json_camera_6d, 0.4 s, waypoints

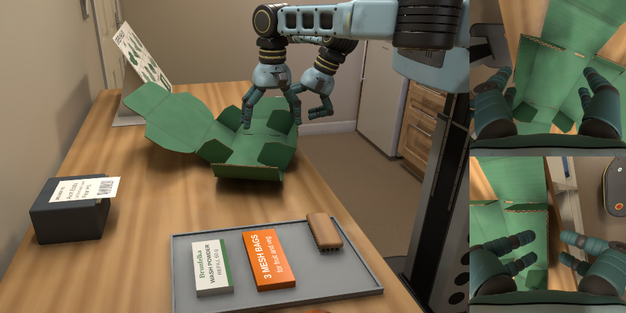R 175 -108 1034, -36 81 47, 92 39 3, 29, tips 19 -23 109, 19 23 109, -19 23 109, -19 -23 109. L 84 -88 909, 1 90 44, -99 9 -15, 106, tips 19 61 131, 19 -61 131, -19 -61 131, -19 61 131. Base. Camera 1322, -2 -90 -44
{"right": {"position": [0.175, -0.108, 1.034], "rotation": [0.161, -0.439, 0.884, 0.920, 0.392, 0.027], "gripper": 0.029, "thumb": [0.019, -0.023, 0.109], "index": [0.019, 0.023, 0.109], "middle": [-0.019, 0.023, 0.109], "ring": [-0.019, -0.023, 0.109]}, "left": {"position": [0.084, -0.088, 0.909], "rotation": [0.169, 0.431, -0.887, -0.985, 0.087, -0.146], "gripper": 0.106, "thumb": [0.019, 0.061, 0.131], "index": [0.019, -0.061, 0.131], "middle": [-0.019, -0.061, 0.131], "ring": [-0.019, 0.061, 0.131]}, "base": [0.000, 0.000, 0.000]}

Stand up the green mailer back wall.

{"right": {"position": [0.161, -0.076, 1.052], "rotation": [0.169, -0.439, 0.883, 0.919, 0.394, 0.020], "gripper": 0.022, "thumb": [0.019, -0.019, 0.107], "index": [0.019, 0.018, 0.107], "middle": [-0.019, 0.017, 0.107], "ring": [-0.019, -0.017, 0.107]}, "left": {"position": [0.084, -0.088, 0.909], "rotation": [0.169, 0.430, -0.887, -0.985, 0.088, -0.145], "gripper": 0.106, "thumb": [0.018, 0.061, 0.131], "index": [0.019, -0.061, 0.131], "middle": [-0.019, -0.061, 0.131], "ring": [-0.019, 0.061, 0.131]}, "base": [0.000, 0.000, 0.000]}
